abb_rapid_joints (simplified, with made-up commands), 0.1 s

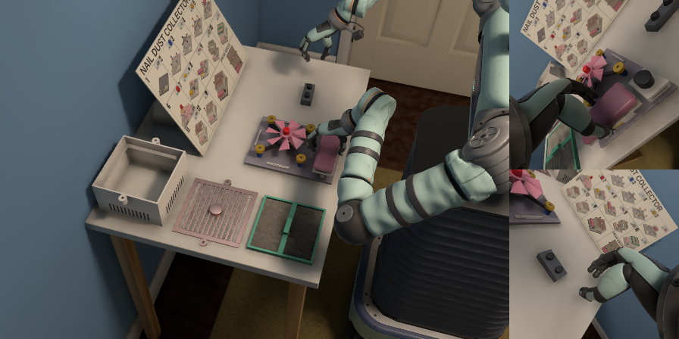R joints 58 82 -68 117 64 -50 63, 495 -279 97, 0 0 -100, 96 29 0, 30, tips 13 18 104, 20 60 105, 5 60 105. L joints 52 26 -65 121 64 -136 132, 396 24 65, -1 6 -100, -100 0 1, 56, tips 12 -4 105, 20 -73 106, 5 -72 105. Torso joints 221. Base. Camera 324 983 1166, 16 -60 -78, -96 -27 1
T_ROB_R: MoveAbsJ [58.0,81.6,-67.5,116.8,63.5,-49.7,63.1], v10, fine, tool0;
T_ROB_R: g_MoveTo 29.5;
T_ROB_R: Set_thumb [12.9,17.9,104.1];
T_ROB_R: Set_index [20.2,60.1,105.0];
T_ROB_R: Set_middle [5.0,60.1,105.1];
T_ROB_L: MoveAbsJ [51.8,25.6,-64.8,120.8,64.2,-135.7,131.6], v10, fine, tool0;
T_ROB_L: g_MoveTo 55.7;
T_ROB_L: Set_thumb [12.3,-4.3,104.6];
T_ROB_L: Set_index [20.3,-72.7,105.6];
T_ROB_L: Set_middle [5.4,-72.5,105.0];
Set_torso [221.1];
Set_base [0.0,0.0,0.0];

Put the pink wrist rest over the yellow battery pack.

T_ROB_R: g_MoveTo 29.8;
T_ROB_R: Set_index [20.2,60.1,104.9];
T_ROB_R: Set_middle [4.9,60.1,105.1];
T_ROB_L: MoveAbsJ [52.0,25.1,-63.2,121.9,67.3,-139.2,133.1], v80, fine, tool0;
T_ROB_L: g_MoveTo 63.3;
T_ROB_L: Set_thumb [12.3,-0.9,104.6];
T_ROB_L: Set_index [20.3,-75.9,105.4];
T_ROB_L: Set_middle [5.4,-75.8,104.9];
Set_base [0.1,0.0,0.0];
